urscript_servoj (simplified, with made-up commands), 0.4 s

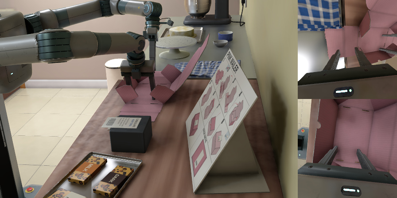R joints 100 19 -106 87 -70 61 -28, 647 22 18, 0 32 -95, 100 1 0, 79. L joints 98 54 -95 93 -69 77 -134, 634 291 63, 2 -36 -93, 15 -92 36, 62. Torso joints 648. Base. Camera 1027 -1434 619, -22 90 -38, 98 21 -6
right: servoj([1.7505, 0.3284, -1.8557, 1.5140, -1.2295, 1.0660, -0.4926])
right: rq_move(97)
left: servoj([1.7072, 0.9423, -1.6637, 1.6169, -1.2073, 1.3453, -2.3443])
left: rq_move(132)
set_torso([0.648])
set_base([0.000, 0.000, 0.0000])

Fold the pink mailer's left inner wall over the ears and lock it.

right: servoj([1.7306, 0.3229, -1.8714, 1.5088, -1.2474, 1.0539, -0.4962])
left: servoj([1.7468, 0.8681, -1.7448, 1.5562, -1.3989, 1.4824, -2.4453])
set_torso([0.646])
set_base([0.000, 0.000, 0.0002])
